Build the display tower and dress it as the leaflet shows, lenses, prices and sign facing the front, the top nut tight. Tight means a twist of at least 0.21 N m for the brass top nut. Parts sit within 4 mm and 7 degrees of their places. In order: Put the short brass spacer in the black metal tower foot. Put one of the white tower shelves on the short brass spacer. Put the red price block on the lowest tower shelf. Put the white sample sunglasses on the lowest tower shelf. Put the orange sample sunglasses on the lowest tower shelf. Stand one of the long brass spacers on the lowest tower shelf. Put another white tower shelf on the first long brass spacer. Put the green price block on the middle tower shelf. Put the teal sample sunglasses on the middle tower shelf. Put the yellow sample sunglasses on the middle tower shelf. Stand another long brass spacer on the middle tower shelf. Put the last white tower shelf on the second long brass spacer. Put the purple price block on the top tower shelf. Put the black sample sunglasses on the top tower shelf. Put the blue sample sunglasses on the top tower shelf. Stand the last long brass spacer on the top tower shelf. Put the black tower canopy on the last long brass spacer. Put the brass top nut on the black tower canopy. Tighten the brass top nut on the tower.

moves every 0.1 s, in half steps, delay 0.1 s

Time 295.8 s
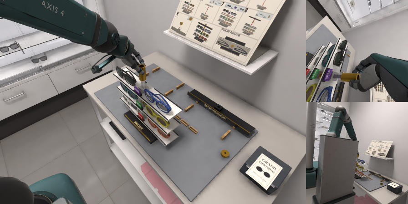C546 R483598388549586509483499599019t515529624i521564626m503563625e436500289

R497524499
R499514498
R500506500
R500502500
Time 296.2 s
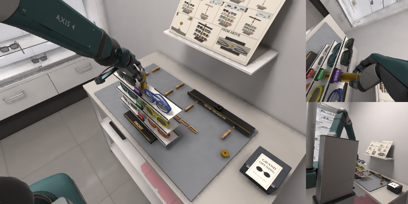C546 R483606388549586510483499599019t515529624i521564625m503563625e438502293

hold
hold
Rt501510498i500492498m501497499
Rt501500500i500499500m500499500
Rt500498500i500502500m500502500
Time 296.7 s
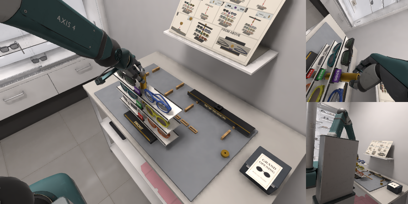C546 R483606388549586510483499599020t515529624i521564626m504564625e438502293

Rt500496500i500504500m500504500
Rt500490500i500511500m500511500
Rt500490500i500512500m500512500
Rt500493500i500508500m500508500
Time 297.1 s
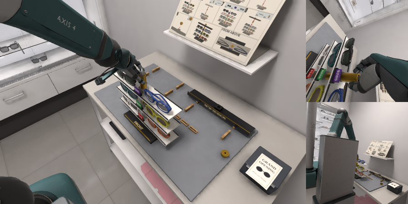C546 R483606388549586510483499599034t515522625i521571626m504571625e438502293

Rt500498500i500502500
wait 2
R491496499500498500500
R475490495500496500500
R464484493500494500500
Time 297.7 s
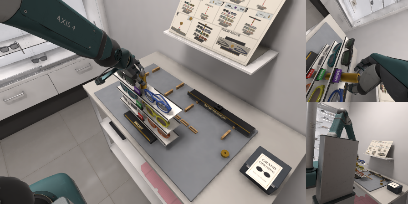C546 R482606388549586510482499598043t515518625i521576626m504576625e438502293

R464478493501494502500
R487476498501500504500t501492500i500507500m500507500
R521484506500510506500
R555496514501520510500
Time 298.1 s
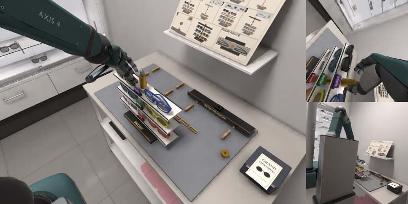C546 R476601387548587512480498598046t515517625i521577626m504578625e435500288

R583512515502528512500
R601528514502532514500
R609544511504534513500
R612554510505536515500
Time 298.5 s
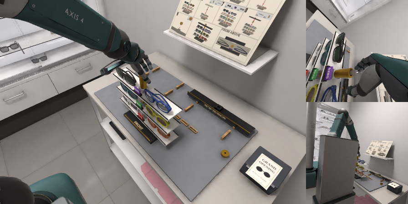C546 R491604389542591504499496600058t515510625i521583626m504583625e441503295

R614560509505536515500
R614564509505536515500
R613568512506534517500
R610570515506534517500
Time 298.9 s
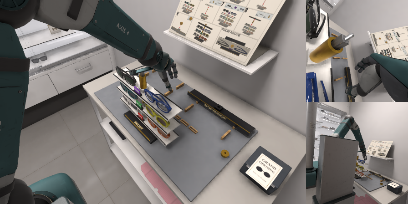C546 R515616392530595497526495596058t515510625i521583626m504583625e455512308

R608572516506534517500
R608572516507534517500
R608572516507532515500
R606572516507532515500
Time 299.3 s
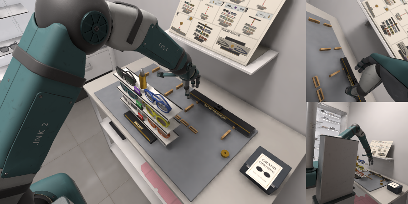C546 R537631395516599495550496586058t515510625i521583626m504583625e471527318

R606572516507532515500
R602570516509530514500
R593566514508526512500
R573552510507520508500
